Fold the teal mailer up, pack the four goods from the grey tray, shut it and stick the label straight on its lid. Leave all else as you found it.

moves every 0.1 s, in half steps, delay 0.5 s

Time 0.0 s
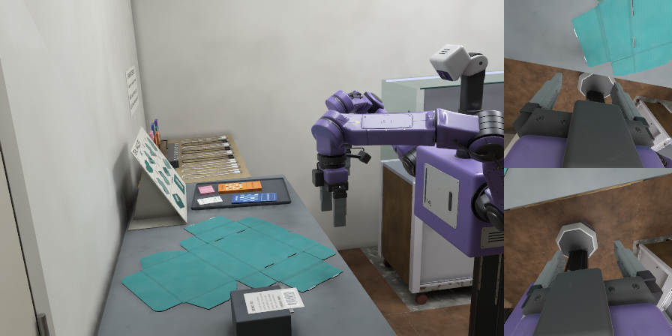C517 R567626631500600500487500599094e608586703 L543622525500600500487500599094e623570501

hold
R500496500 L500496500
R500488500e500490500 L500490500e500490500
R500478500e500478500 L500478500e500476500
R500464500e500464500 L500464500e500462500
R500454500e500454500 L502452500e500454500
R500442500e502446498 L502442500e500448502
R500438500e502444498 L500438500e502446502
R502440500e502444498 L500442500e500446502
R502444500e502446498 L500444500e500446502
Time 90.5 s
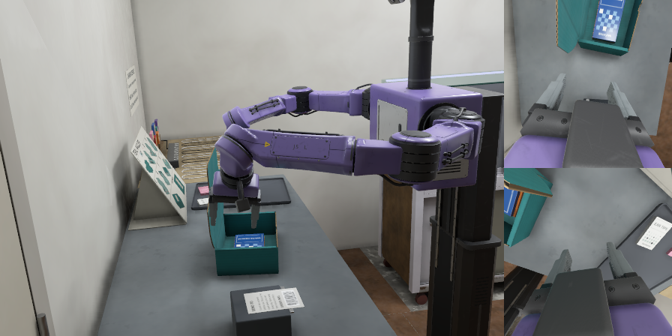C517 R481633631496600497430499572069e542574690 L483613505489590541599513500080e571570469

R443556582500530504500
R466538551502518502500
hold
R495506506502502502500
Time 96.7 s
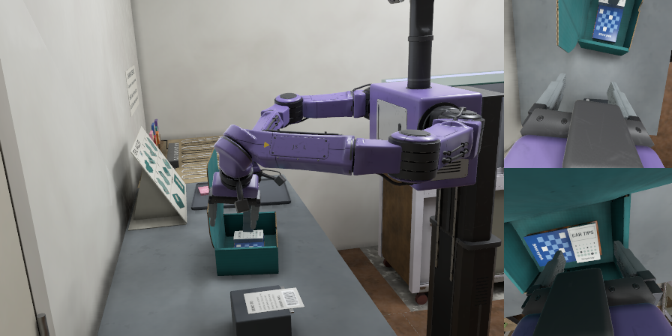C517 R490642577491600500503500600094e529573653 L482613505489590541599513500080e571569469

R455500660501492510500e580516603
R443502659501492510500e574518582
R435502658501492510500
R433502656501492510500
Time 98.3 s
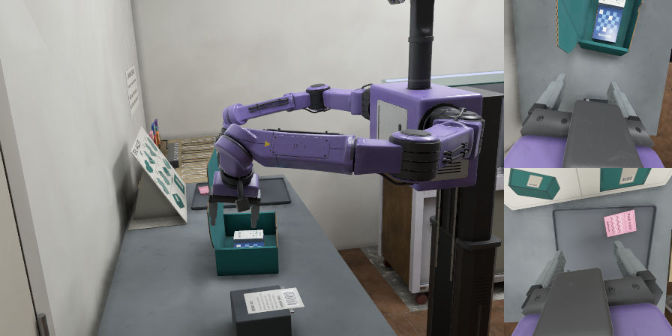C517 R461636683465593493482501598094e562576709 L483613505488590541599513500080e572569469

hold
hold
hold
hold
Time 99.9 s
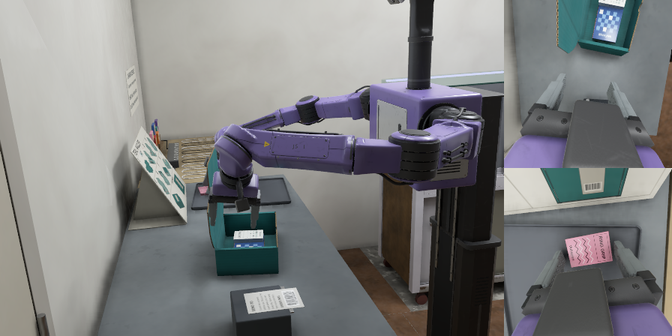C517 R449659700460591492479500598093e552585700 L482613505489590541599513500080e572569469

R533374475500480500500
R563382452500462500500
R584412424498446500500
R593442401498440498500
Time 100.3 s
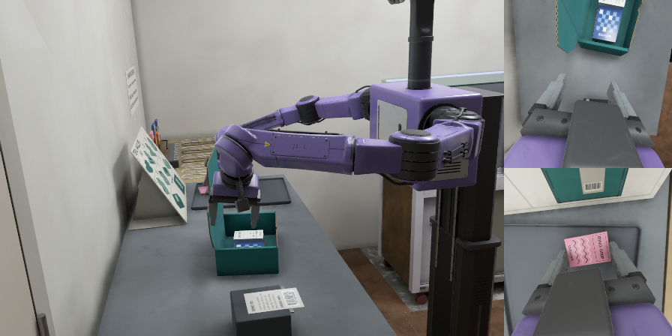C517 R450658700460591492479500598078e552585700 L482613505489590541599513500080e571569469

R589470379498442498500
R581486366498446498500e531502515 Le498500500
R573496357498452498500
R569498356498454498500
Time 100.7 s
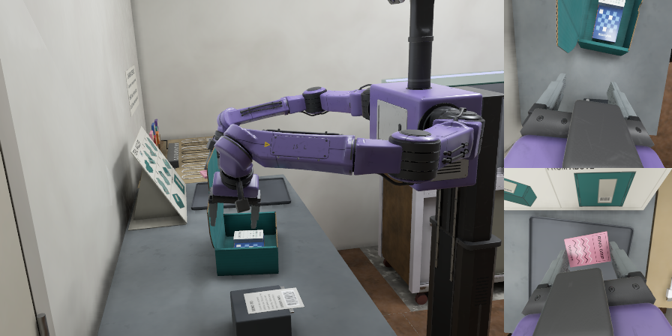C517 R456638695460591486465499594078e559578707 L483613505489590541599513500080e572569469

R568500354498456498500
R568500354498456498500
R570500355500456498500
R568500354500456498500e464508478
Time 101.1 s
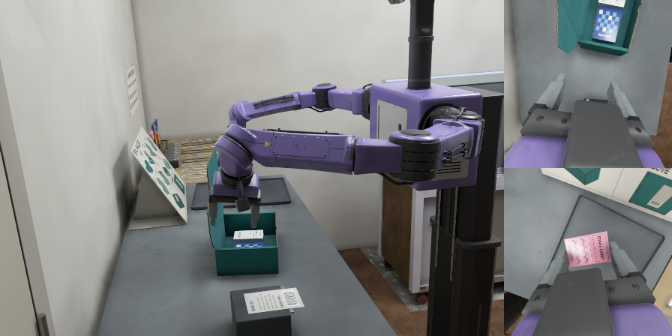C517 R471633675467591474436499577078e568575712 L483613505489590541599513500080e571569469

R564500354500456498500
R556500351498458500500
R540500349498462500500
R524500346498468500500e417504431
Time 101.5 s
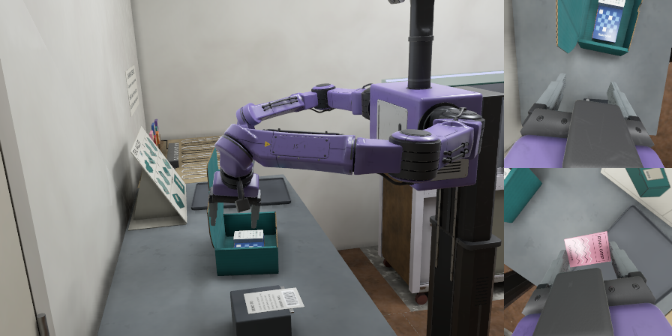C517 R482633650476591466418500558078e568576712 L483613505489590541599513500080e572570469

R506500344498472500500e411508414
R496500343500476500500e410510398
R488500344500476500500e417508389
R488502344500478500500e423508373
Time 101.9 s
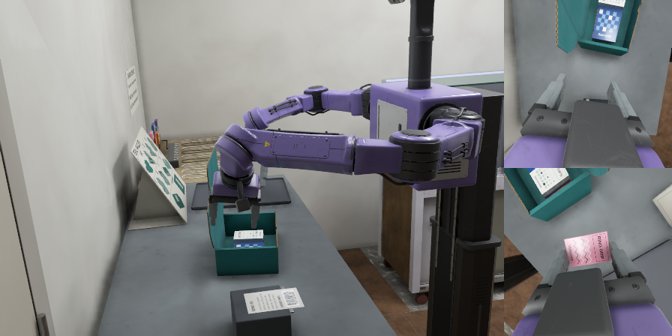C517 R493633624486591461406500535078e560577707 L483613505489590541599513500080e572570469

R484504343498480502500e435512369
R482508347498482502500e446512362
R480516367498488502500e463514375
R479522395e477512397
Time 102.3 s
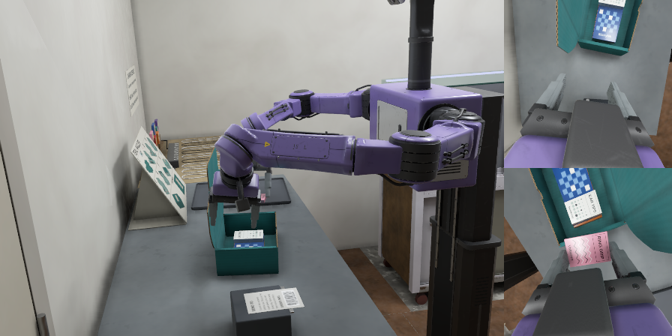C517 R494633597494591459402501518078e544577693 L482613505489590541599513500080e572570469

R485516436e490510439
hold
hold
R498500502
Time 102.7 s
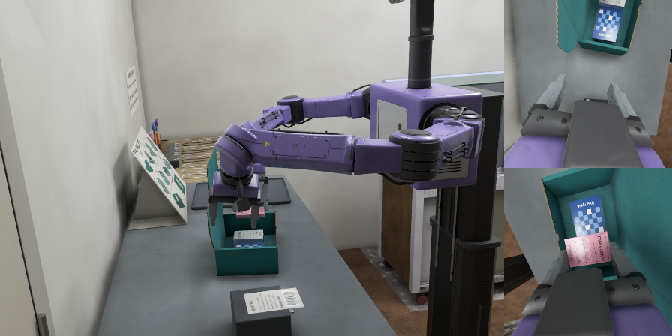C517 R492634570499591459400502506078e532579670 L483613505489590541599513500080e572569469

hold
hold
R500538500
R500572500
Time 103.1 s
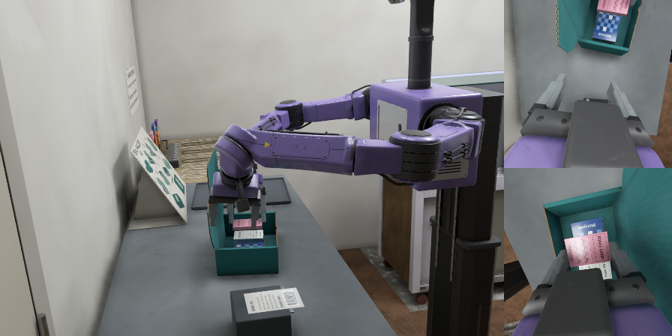C517 R490636559499591458400501504078e529581656 L483613505489590541599513500080e572569469

R502590500e505546490
R500578500
R502556500
R500536502
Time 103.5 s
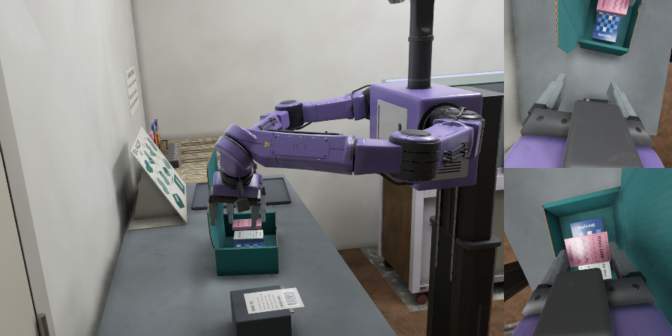C517 R489637559499591458400501505078e529581656 L483613505489590541599513500080e572569469

hold
R500506500500500500514
hold
R500504500
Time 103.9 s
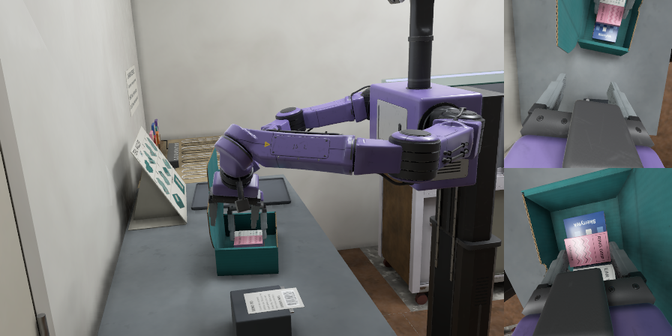C517 R489651559499591458400501504078e530587655 L482613505489590541599513500080e572569469

hold
R502490500
R502448502
R499402506e496458520
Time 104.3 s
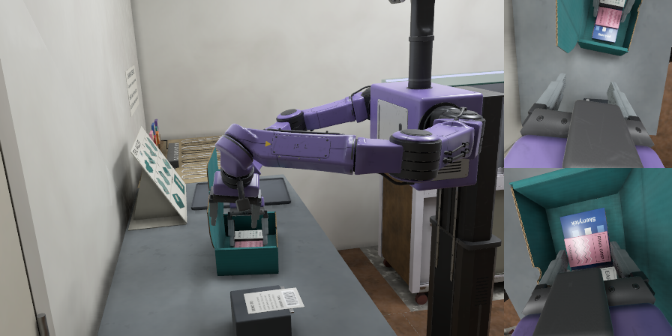C517 R490654559499591458400501504092e530589654 L483613505488590541599513500080e572569469

R501376530498500502500e499448546
R504378559496498504500e507452571
R508396593493498505500
R512416618491498505500 L499498506498500500500
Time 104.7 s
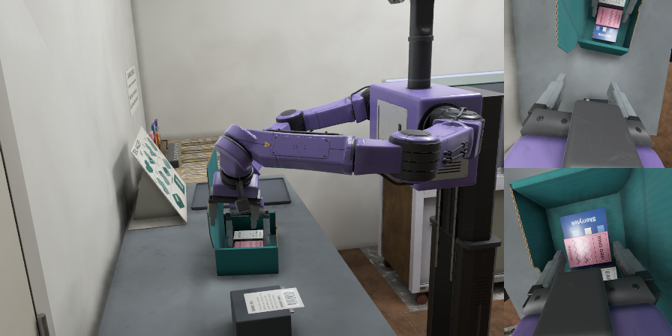C517 R490653559499591458400501504092e530589654 L483613505489590541599513500080e572569469

R512430630489500505500e549478628 L490490519492498499500
R510436634490500503468e559486623 L478482536486498499500
R498440635489498505500e565490611 L471474549480498498500
R482442635489498505500e565494593 L468472555478498498500
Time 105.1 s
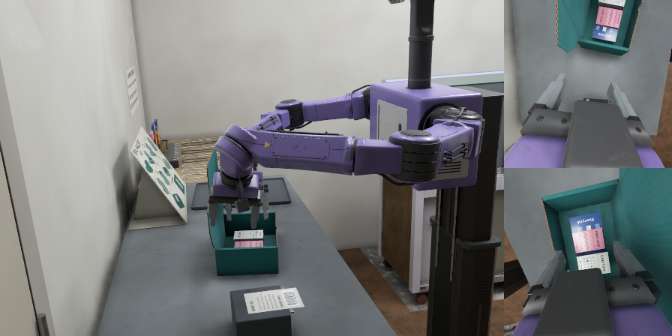C517 R490634565498590457400499504092e530581661 L483613505489590541599513500080e572569469

R456446628487498507520e557498572 L468472555476496497500
R434454614487498507500e538500544 L468472553478496498500e458472558
R419470580489498507500e509502511 L473478545480496498500
R421488542491500505500e493506491 L478482538484498500500
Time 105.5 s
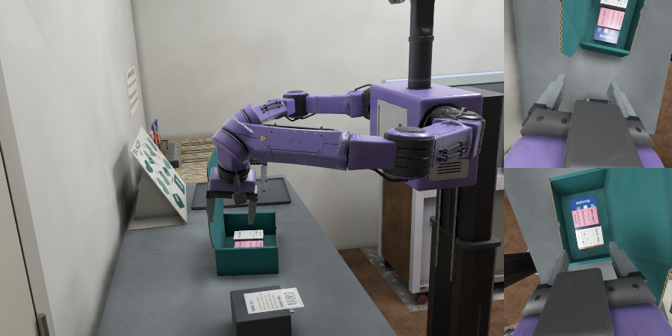C517 R491621587494587451400496505063e538576683 L480611508489592536599512500080e569568471

R444496514e488508485 L486490523
Re493504491 L493496509
hold
L502498500500500500500
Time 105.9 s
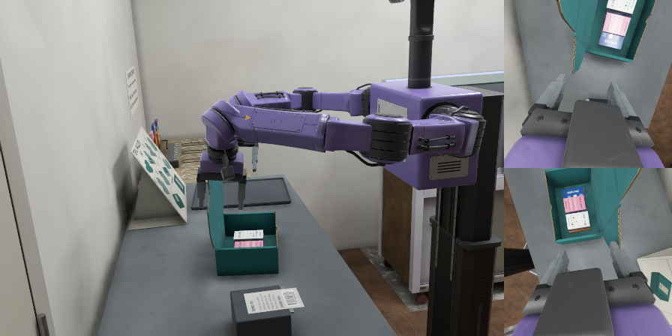C517 R483612608491583445400492504080e547575696 L475606518490597524600510500080e561563481

hold
hold
hold
hold
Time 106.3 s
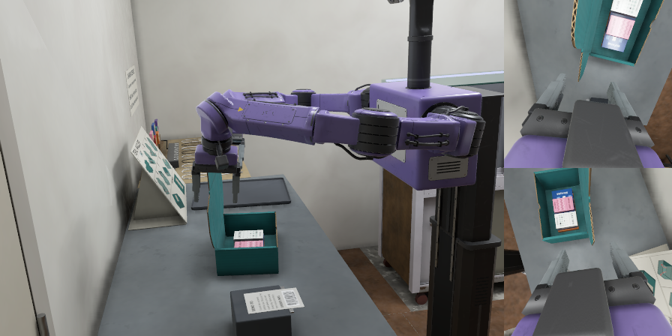C517 R474611612490581442401491504080e546576695 L472605522490598518600510500080e557561487

R500524478498502504500 L497532506502506504500
R500548460497504508495 L493562511503510506495
R499560452 L491574513
R496552459500504504460 L491562511502506502460
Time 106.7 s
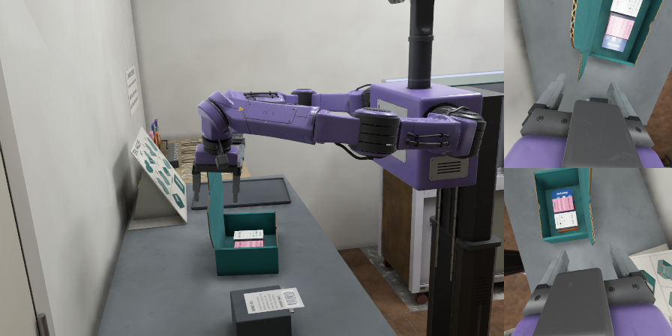C517 R474611612490581442401490504080e546576695 L472605522490598518600510500080e557561487

R497532476500502502460 L495538508500502502460
R499514490500502500460 L500518504500500502460
R502502500500500500465 L502506502500500500464
hold
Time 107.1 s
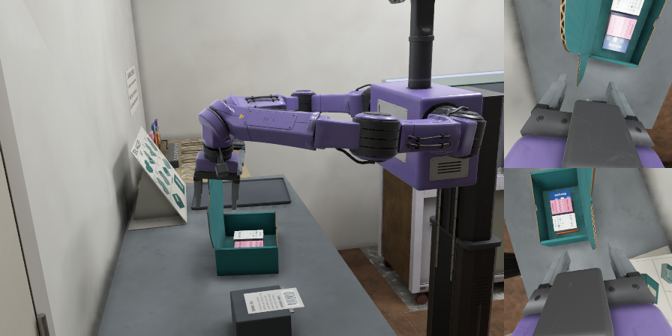C517 R475616608487580442401488506075e545578694 L472611523489597519599512497075e557563487

hold
hold
hold
R502500500498506502500 L502500500502494500500
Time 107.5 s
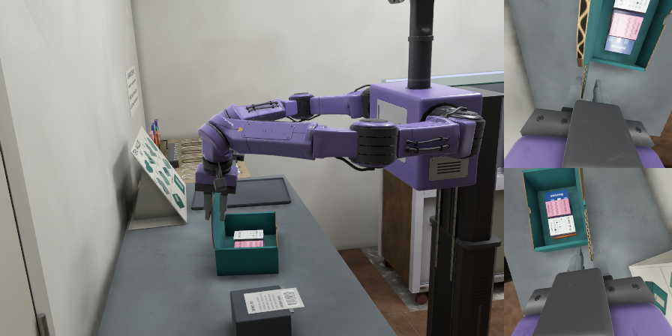C517 R474621603486580442401487507008e544580692 L471617524488597520599513496010e557566486

R512502497496532504500 L514502499504468502500e521500470
R525504495492562503500e536494542 L528504503510438503500e533496451
R535506488489584505500e536492540 L537506508514416503500e542490444
R540508482487590505500e523494527 L539506512516408504500e541486450
R537510476485592506500e505500507 L536508518516406502500
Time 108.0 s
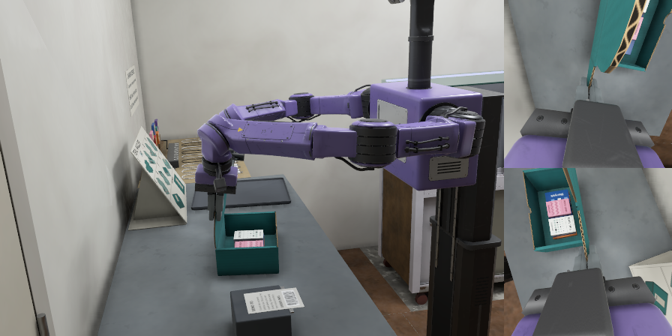C517 R474621603486580442401487506006e544580692 L471617524489597520599513496006e556566487

R531510469483594506500e480512478 L534508522518404502500
R528508465481596506500e459522451 L531508527518402502500
R523508458481604506500e436530419 L527506533520398504500
R517508454479608508500e422530381 L522506539522394502500
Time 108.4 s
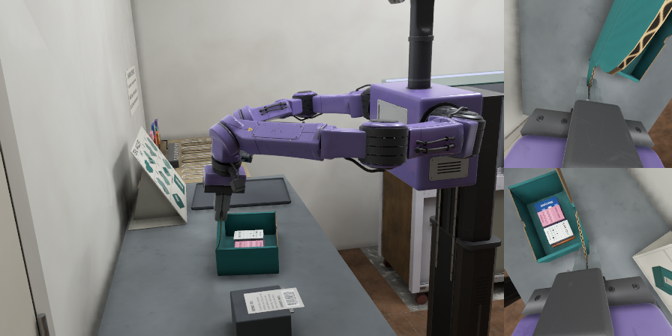C517 R477622603468578446408486536006e548579697 L474618525481596519596514525006e561565480

R511506453479608508500e422526361 L516506542522394502500
R507504454481600508500e434520358 L510504541522402504500
R506504466485572510500 L507504531515428506500
R504506478491540513500 L508506519511460509500
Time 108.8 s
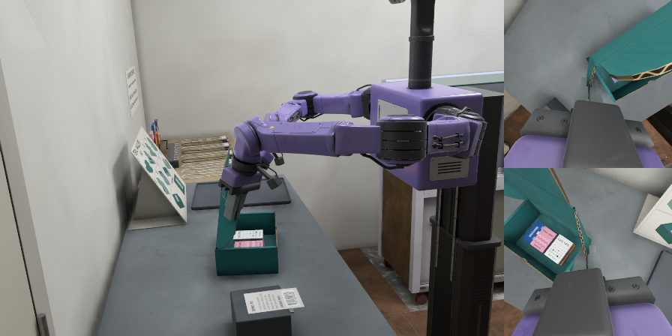C517 R484623599440572466441489580006e547580696 L481619528469594513565511575006e567562475

R513514491497514524500e497528474 L515514506504488521500
R522524500502500534500e507540495 L524524499500502534500
R528532503507490545500 L533532493497512544500
R530536505511484549500 L535538492497516550500
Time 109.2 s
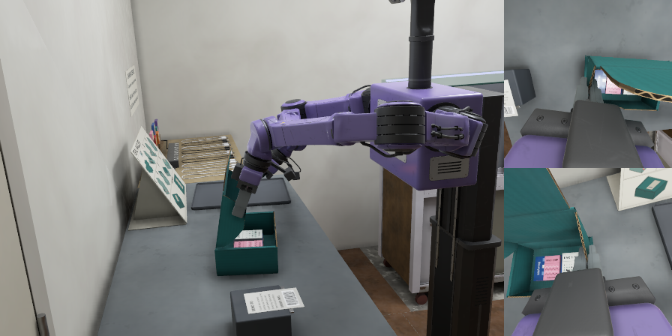C517 R486624592427568501501500600006e535584675 L484620534462592502507501600006e566556478

R526538505513482550500 L533542491495518552500
R524540505513484550500 L529542493495516550500
R518530504510490537500 L521532496496512538500
hold
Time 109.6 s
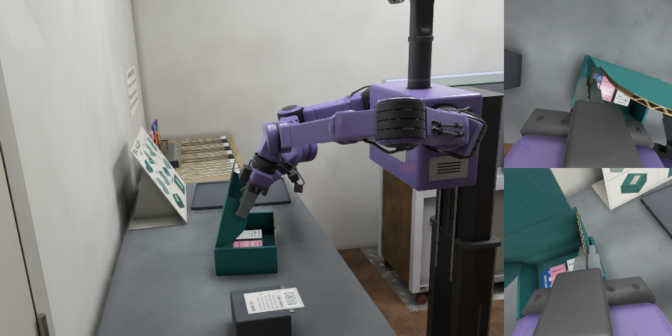C517 R488626589419558512518505598006e533588667 L486622536451587499491496600006e568555476

R504504500501498506500 L504506500
hold
hold
R500500500 L500502500498500500518
